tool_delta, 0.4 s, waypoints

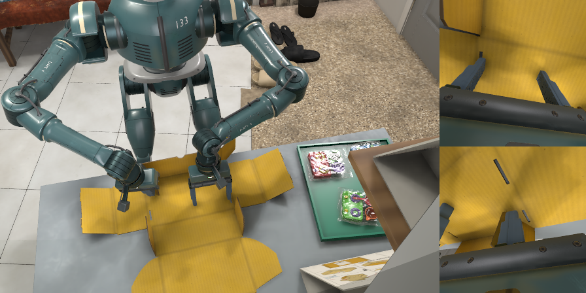R -213 1044 654, 21 95 22, -98 21 3, 0. L -33 1057 640, 4 98 -21, -98 0 -20, 91. Base. Camera 1824, -1 79 62, 100 1 0

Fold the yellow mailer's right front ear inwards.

R458468518473491506500 L495500512500497501499 B500500500
